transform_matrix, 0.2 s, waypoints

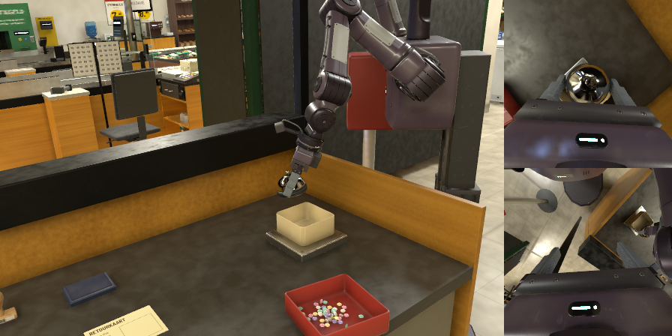R 306 38 585, 0 0 -100, 0 100 0, 110. L 430 420 167, 38 -2 -92, -3 -100 0, 84. Camera 315 1538 632, 18 -92 -34, -98 -17 -5
right matrix: -1.000 -0.001 -0.002 0.306 -0.001 1.000 -0.002 0.038 0.002 -0.002 -1.000 0.585; gripper: 0.110
left matrix: 0.923 -0.032 0.385 0.430 -0.028 -0.999 -0.016 0.420 0.385 0.004 -0.923 0.167; gripper: 0.084

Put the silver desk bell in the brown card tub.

right matrix: -1.000 -0.001 -0.003 0.306 -0.001 1.000 -0.002 0.037 0.003 -0.002 -1.000 0.585
left matrix: 0.932 -0.015 0.363 0.405 -0.016 -1.000 0.000 0.427 0.363 -0.006 -0.932 0.141; gripper: 0.074
